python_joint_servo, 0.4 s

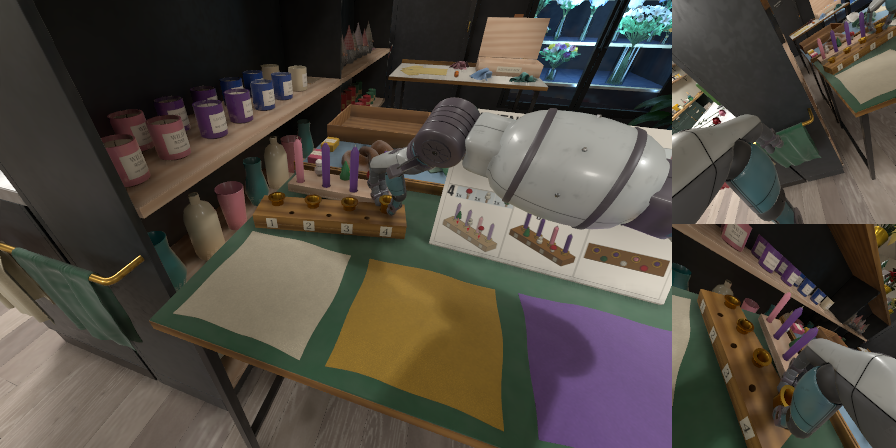R joints 118 41 -81 100 58 -61 32, 858 -72 64, 13 -5 -99, 85 51 9, 21, tips 21 37 152, 29 78 154, 6 79 154. L joints -2 55 75 129 82 -94 5, 409 599 154, 0 0 -100, -100 0 0, 119, tips 21 13 152, 30 -130 154, 6 -130 154. Torso joints 283. Base. Head 4 37. Camera 264 6 446, 80 6 -60, 7 -100 0
right.servo_j([2.058, 0.710, -1.409, 1.745, 1.020, -1.061, 0.550])
right.gripper.move(0.021)
right.move_thumb(0.021, 0.037, 0.152)
right.move_index(0.029, 0.078, 0.154)
right.move_middle(0.006, 0.079, 0.154)
left.servo_j([-0.029, 0.960, 1.314, 2.254, 1.431, -1.639, 0.087])
left.gripper.move(0.119)
left.move_thumb(0.021, 0.013, 0.152)
left.move_index(0.030, -0.130, 0.154)
left.move_middle(0.006, -0.130, 0.154)
torso.move(0.283)
base.move(0.000, 0.000, 0.000)
head.move(0.069, 0.647)

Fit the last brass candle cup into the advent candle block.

right.servo_j([2.059, 0.710, -1.408, 1.746, 1.021, -1.063, 0.550])
right.gripper.move(0.024)
right.move_thumb(0.021, 0.036, 0.152)
right.move_index(0.030, 0.080, 0.154)
right.move_middle(0.006, 0.081, 0.154)
head.move(0.070, 0.646)
